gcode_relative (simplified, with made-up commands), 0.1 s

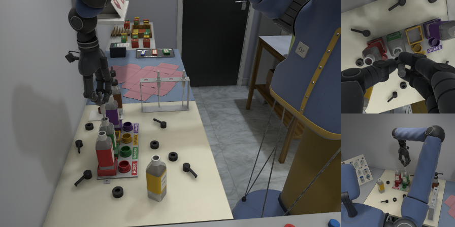R 877 -112 270, -4 -6 -100, -52 -85 7, 1, tips 0 -13 176, 15 10 178, -15 11 178. Base. Camera 848 684 710, -22 -80 -55, -96 26 0

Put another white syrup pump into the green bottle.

G91 G1 X-0.2 Y0.1 Z-9.8 A0.0 B0.0 C0.0 S0.0
